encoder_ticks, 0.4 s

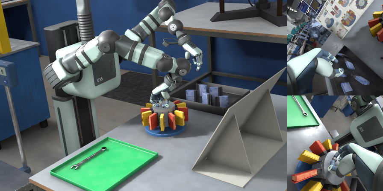R joints 125 -10 20 66 -25 -95 -140, 459 -35 101, 1 0 -100, -99 -16 -1, 3, tips 14 28 91, 15 52 91, 5 36 62, -8 34 56. L joints 151 56 57 128 71 -3 -23, 447 246 180, 0 1 -100, -100 4 0, 14, tips 13 -21 104, 13 -57 105, 5 -37 63, -8 -28 56. Torso joints 597. Base. Camera 1416 -1276 784, -60 71 -37, 79 61 -9
3475,1929,2281,2801,1760,964,458,3,14,28,91,15,52,91,5,36,62,-8,34,56,3761,2684,2699,3502,2856,2019,1782,14,13,-21,104,13,-57,105,5,-37,63,-8,-28,56,597,0,0,2048

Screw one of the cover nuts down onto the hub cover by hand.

3494,2115,2399,2951,1933,1205,749,0,15,31,88,15,48,90,5,37,62,-8,34,54,3760,2685,2699,3501,2856,2019,1781,14,14,-21,104,13,-57,105,5,-37,63,-8,-28,56,597,0,0,2048
